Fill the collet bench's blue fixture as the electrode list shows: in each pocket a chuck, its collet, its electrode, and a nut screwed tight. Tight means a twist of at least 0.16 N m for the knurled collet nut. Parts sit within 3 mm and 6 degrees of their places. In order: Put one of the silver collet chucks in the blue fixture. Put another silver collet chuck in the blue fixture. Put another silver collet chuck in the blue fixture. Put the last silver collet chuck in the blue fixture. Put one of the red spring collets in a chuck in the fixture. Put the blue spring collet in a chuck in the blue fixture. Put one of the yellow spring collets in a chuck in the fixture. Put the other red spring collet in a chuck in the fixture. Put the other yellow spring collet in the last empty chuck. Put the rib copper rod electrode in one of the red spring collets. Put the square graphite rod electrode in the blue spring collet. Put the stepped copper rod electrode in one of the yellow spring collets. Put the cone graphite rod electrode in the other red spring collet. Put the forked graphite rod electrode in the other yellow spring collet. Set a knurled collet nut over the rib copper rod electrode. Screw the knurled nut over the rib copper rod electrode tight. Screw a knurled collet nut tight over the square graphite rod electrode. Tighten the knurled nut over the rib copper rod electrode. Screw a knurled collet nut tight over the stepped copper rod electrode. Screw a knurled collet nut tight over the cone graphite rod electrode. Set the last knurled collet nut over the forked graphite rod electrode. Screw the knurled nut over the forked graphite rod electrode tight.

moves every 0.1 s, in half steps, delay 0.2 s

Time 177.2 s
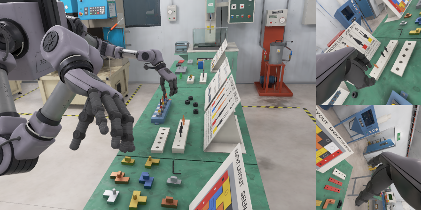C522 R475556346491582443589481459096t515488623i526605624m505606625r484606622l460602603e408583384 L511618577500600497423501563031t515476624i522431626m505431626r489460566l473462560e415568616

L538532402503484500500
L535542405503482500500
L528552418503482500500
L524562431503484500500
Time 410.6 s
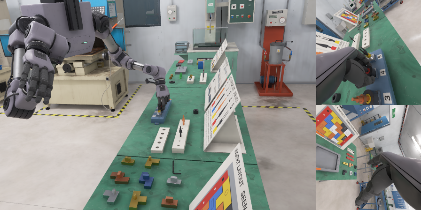C522 R416556411472582450570481431096t515488623i526605624m505606625r484606622l460602603e367583471 L498651613500600500486500599027t516473624i523430626m505431625r489460561l473462555e430585680

L499500499500398500500t500501500
L499500499501394499500t500503500i500497500m500498500
L500500497501394499500t500503500
L499500496501400499500t500497500i500505499m500503500r500500503l500500503
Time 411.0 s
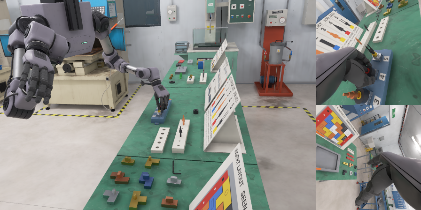C522 R416556411472582450570481431096t515488623i526605624m505606625r484606622l460602603e366583470 L497651613499600500430499572030t515474624i523428626m505429625r489460563l473462556e411593671

L500500497501420499500t500495500i499507499m500505500
L500500500503440497500m500505500r500500503
L500500500503468497500t500499500i500501500m500501500
Lt501492498i500503499m500503498r500500499l500500499
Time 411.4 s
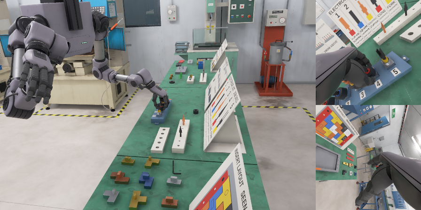C522 R416556411472582449570481431096t515488623i526605624m505606625r484606622l460602603e366583471 L497651612499600499401499514028t515474625i522431625m505431626r489460565l473462559e400601651

Lt502486496i500506499m500506498r500500497l500500497
Lt502482495i499509498m500508497
Lr500500497
Lt502483495i499509498r500500497l500500498
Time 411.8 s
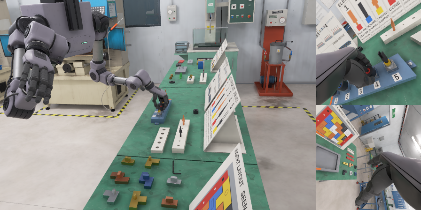C522 R416556411472582450570481431096t515488623i526605624m505606625r484606622l460602603e367583471 L497651612500600500400500505026t515472624i522431625m505432625r489460564l473462557e399602649

Lt502484495l500500498
L501500499t502488497i499506499m500505499r500500497l500500498
Lr500499497l500499498
Ll500499498
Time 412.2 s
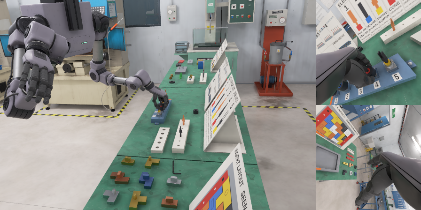C522 R416556411472582450570481431096t515488623i526605624m505606625r484606622l460602603e367583471 L497651612500600500400500505025t515472624i522431625m505432625r489460561l473462555e399602649

Lt502486496i499507498m500506498r500499498l500499498
Lt502487497i499506498m500505498r500499498l500499498
L501500499499516501500
L503500500499540501500r500499499l500499499
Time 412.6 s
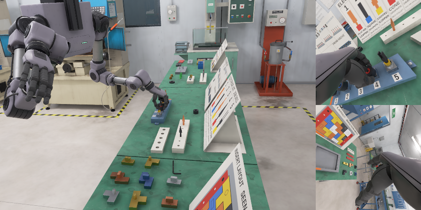C522 R416556411472582450570481431096t515488623i526605624m505606625r484606622l460602603e367583471 L497651612500600500400500505026t515473624i522431625m505432625r488459557l473461552e399602648

L500500503500568500500
L501500501500590500500t502486496i499507499r500499499l500499499
L501500501500602500500t502484495i499508498m500506498
L501500501499608501500t502483495i499509498
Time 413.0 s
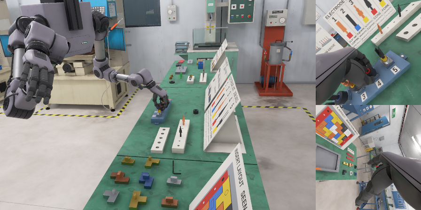C522 R416556411472582450570481431096t515488623i526605624m505606625r484606622l460602603e367583471 L497651612500600501413500549025t516472624i522431625m505433625r488458556l472460551e406597664

L500500500499606501500
L499500501499604501500t501485496
L499500501499574501500t500493498i500504499m500503499
Lt500501500i500499500m500499500
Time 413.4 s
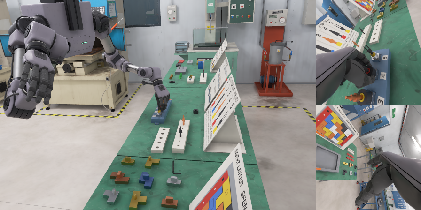C522 R416556411472582450570481431096t515488623i526605624m505606625r484606622l460602603e367583471 L498652613501600501473499596025t516472624i522431625m505433625r488457556l472460551e427586680

L497500500499476501500
L497500500500426503500t500501500i500499500m500499500
L496502499500402500500i500499500m500499500
L497500497500396500500t500502500i500498500m500499500
